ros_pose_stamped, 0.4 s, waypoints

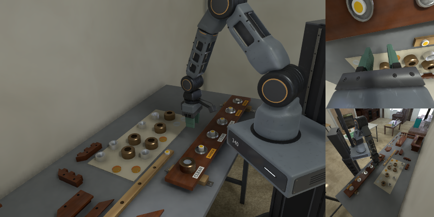R 212 -318 897, 0 0 -100, 79 62 0, 36. Base. Camera 657 584 1474, -29 -85 -45, -93 36 -6
pose: {position: {x: 0.2116, y: -0.3177, z: 0.8971}, orientation: {x: 0.438, y: 0.899, z: -0.002, w: 0.000}}
gripper: {position: 0.0363}
base: {forward: 0.0000, left: 0.0000, turn_left: 0.000}

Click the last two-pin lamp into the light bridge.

pose: {position: {x: 0.3511, y: -0.2655, z: 0.8804}, orientation: {x: 0.438, y: 0.899, z: 0.001, w: 0.003}}
base: {forward: 0.0003, left: 0.0000, turn_left: 0.000}
